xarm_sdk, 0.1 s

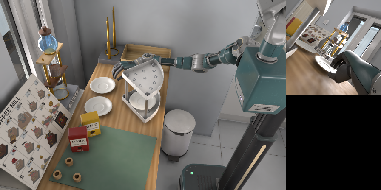R 680 -338 44, 62 34 -70, 62 33 71, 17, tips 15 30 124, 21 62 125, 4 62 125, -13 63 121, -28 65 109. Base. Camera 513 806 993, 0 -73 -69, -100 -5 5
arm.set_servo_cartesian([680.4, -338.3, 44.2, 134.6, -0.3, 118.5])
arm.set_gripper_position(150)
arm.move_thumb(15.1, 30.4, 124.4)
arm.move_index(20.6, 62.2, 125.2)
arm.move_middle(4.1, 62.4, 125.3)
arm.move_ring(-12.7, 63.2, 121.5)
arm.move_little(-27.8, 65.4, 109.4)
base.move(0.0, 0.0, 0.0)

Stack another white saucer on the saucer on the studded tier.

arm.set_servo_cartesian([684.2, -334.4, 40.7, 134.7, -0.3, 118.5])
arm.set_gripper_position(149)
arm.move_thumb(15.3, 30.1, 124.7)
arm.move_index(20.6, 62.4, 125.3)
arm.move_middle(4.0, 62.2, 124.8)
arm.move_ring(-12.4, 63.2, 121.3)
arm.move_little(-27.5, 65.1, 109.4)
base.move(0.0, -0.1, 0.0)
